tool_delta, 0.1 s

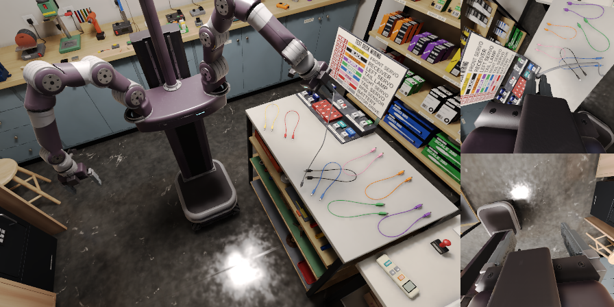R -688 857 549, 0 100 0, -93 0 -38, 94. L 321 587 735, 67 75 -1, -60 52 -61, 10. Base. Camera 978, -6 78 63, 100 8 0

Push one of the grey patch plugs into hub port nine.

R500500500500500500500 L464494544497499474490 B500500500
